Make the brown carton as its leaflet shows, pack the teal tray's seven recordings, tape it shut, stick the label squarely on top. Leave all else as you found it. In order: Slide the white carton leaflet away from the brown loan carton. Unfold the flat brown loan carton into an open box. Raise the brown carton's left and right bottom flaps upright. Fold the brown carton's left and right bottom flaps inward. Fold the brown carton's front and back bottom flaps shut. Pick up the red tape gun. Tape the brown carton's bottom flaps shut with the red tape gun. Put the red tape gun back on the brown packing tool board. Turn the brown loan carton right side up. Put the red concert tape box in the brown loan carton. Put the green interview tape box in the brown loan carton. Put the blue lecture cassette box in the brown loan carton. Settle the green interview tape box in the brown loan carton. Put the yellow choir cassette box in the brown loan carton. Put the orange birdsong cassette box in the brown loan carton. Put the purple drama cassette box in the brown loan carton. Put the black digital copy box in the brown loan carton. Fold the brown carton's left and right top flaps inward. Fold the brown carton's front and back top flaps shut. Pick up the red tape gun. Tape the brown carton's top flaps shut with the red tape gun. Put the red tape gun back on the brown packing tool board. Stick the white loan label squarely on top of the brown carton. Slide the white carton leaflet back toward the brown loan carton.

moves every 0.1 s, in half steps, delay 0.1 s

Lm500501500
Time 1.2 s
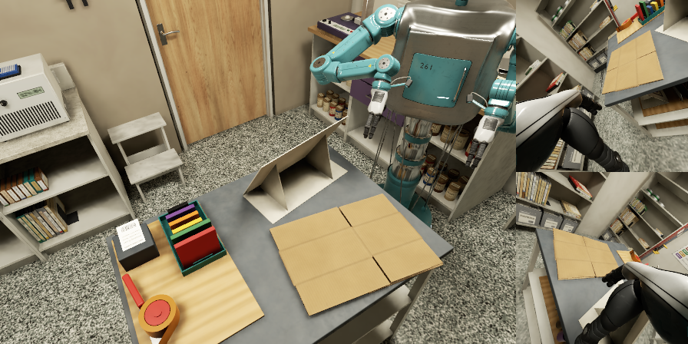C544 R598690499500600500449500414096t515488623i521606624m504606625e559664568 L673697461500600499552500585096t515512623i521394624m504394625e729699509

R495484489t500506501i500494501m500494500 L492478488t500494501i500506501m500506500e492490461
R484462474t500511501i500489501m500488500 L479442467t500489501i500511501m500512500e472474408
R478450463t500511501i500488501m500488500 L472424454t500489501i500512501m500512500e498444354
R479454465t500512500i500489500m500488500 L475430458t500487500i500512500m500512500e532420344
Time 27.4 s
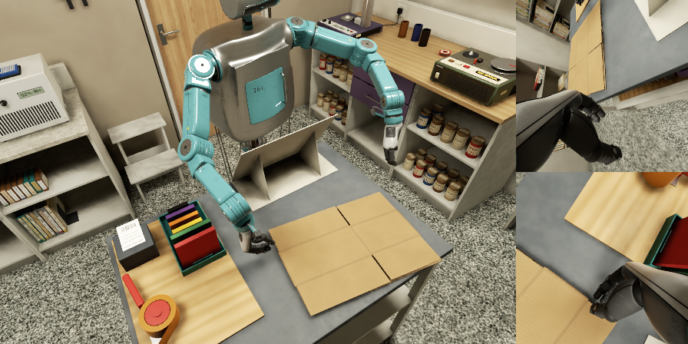C544 R493726396574564521438577484009t515535625i521558625m504559625e437670454 L622724495541591504543477587059t515490625i521416626m504415626e600653579

hold
R500500500
L500500500
Re495494497 L499498496496498501500t500497500i500502500m500503500
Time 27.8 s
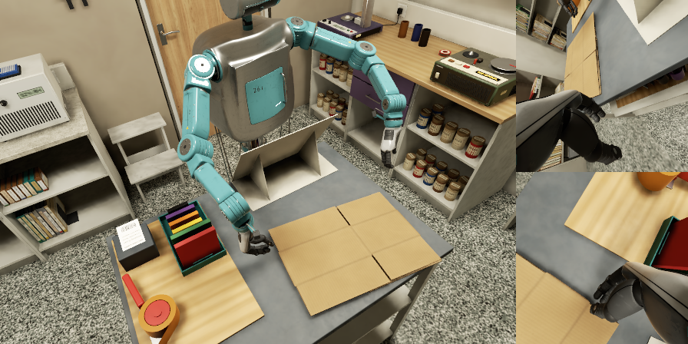C544 R493725395574564519438577484009t515535625i521558625m504559625e437670454 L621726494539592502548478585059t515490625i521416626m504415626e599655578

R500506506500504500500 L497484478485484507500t500491500i500508500m500509500
R501510510500508500500 L495470457473470514500t500488500i500511500m500512500e502494501
R502514514500510500500 L494462445468464518500t500489500i500512500m500512500e500496500
R502512512500510500500 L493462444465462517500t500496499i500504499m500502499
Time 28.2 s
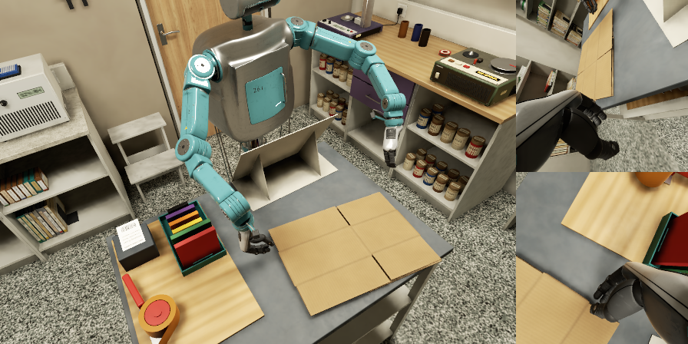C544 R493726396575564517437576485009t515535625i521558625m504559625e435670454 L620723490535594497539488591044t515483625i521423626m504423626e600655578

R502512512500510500500 L491474444465462517500t501484496i500511497m500506498
R502512512501510502500 L492486446463462517500t500498500i500502500m500502500
R500512513501510502500 L492506446464462519500t500492498i500506499m500504499
R502512514500510500500 L493522444466462519500t499505502i500498502m500500501
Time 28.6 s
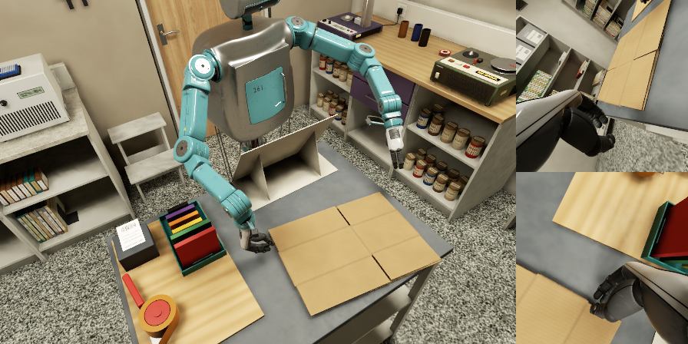C544 R494729399575565511436576491009t515535625i521558625m504559625e433673456 L618718476525595479509519598025t516472623i521432625m504431625e599657578

R502512512500510500500 L493540444465462517500t499504501i500498501
R502512512500510500500 L491552444463462517500
R502512512500510500500 L492558446463460517500t500502500
R502512512500510500500 L494560452467462516500
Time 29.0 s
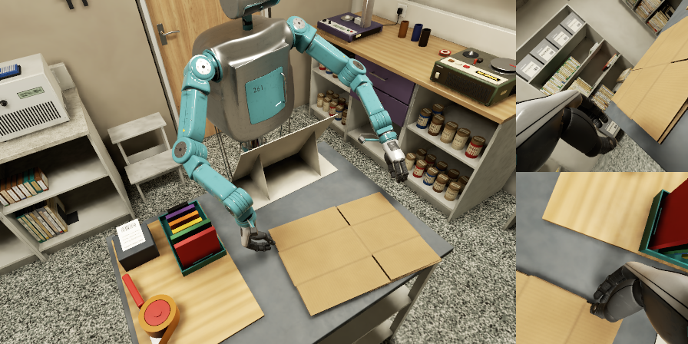C544 R494731401576565505435576495009t515535625i521558625m504559625e431675458 L616725463519590462480542589029t515475624i521431626m504431625e590671572

R500508508 L496546472480476510500
hold
L502504499
hold
